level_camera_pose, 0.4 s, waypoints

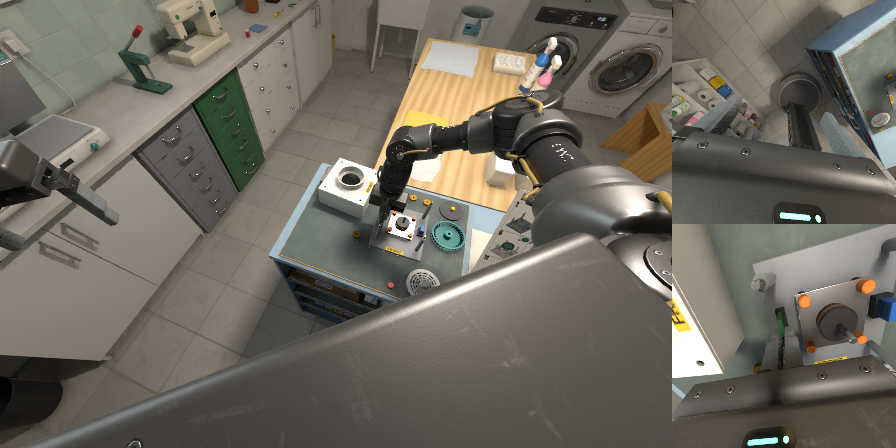R 163 685 462, 0 100 0, 94 0 -35, 5. L -386 290 175, 0 100 0, 94 0 34, 110. Base. Head -20 58. Camera 743, 0 85 53, 100 0 0
R541671365500600500594500465005 L404572294500600500594500534110 B500500500 E500500

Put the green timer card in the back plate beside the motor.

R541672365500600500593500465038 L403572294 E501500
